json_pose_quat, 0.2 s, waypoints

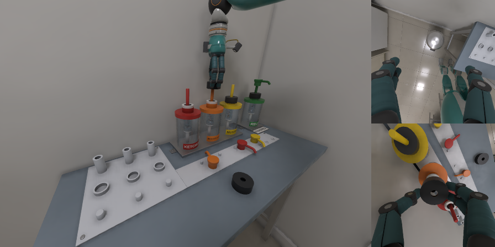R 452 -490 248, 0 0 -100, -72 69 1, 44, tips 0 -30 144, 12 32 146, -12 31 146. L 490 290 370, 0 0 -100, 0 -100 0, 126, tips 0 75 145, 12 -74 147, -12 -74 147. Base. Head -45 24. Camera 174 -65 297, 65 -64 -41, -70 -71 0
{"right": {"position": [0.452, -0.490, 0.248], "rotation": [0.002, 0.392, -0.920, -0.002], "gripper": 0.044, "thumb": [0.000, -0.030, 0.144], "index": [0.012, 0.032, 0.146], "middle": [-0.012, 0.031, 0.146]}, "left": {"position": [0.490, 0.290, 0.370], "rotation": [0.000, -1.000, 0.000, 0.000], "gripper": 0.126, "thumb": [0.000, 0.075, 0.145], "index": [0.012, -0.074, 0.147], "middle": [-0.012, -0.074, 0.147]}, "base": [0.000, 0.000, 0.000], "head": [-0.779, 0.418]}

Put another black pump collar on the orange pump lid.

{"right": {"position": [0.452, -0.490, 0.244], "rotation": [0.001, 0.391, -0.920, -0.002], "gripper": 0.029, "thumb": [0.000, -0.001, 0.134], "index": [0.012, 0.005, 0.139], "middle": [-0.012, 0.005, 0.139]}, "left": {"position": [0.490, 0.290, 0.369]}, "head": [-0.777, 0.419]}
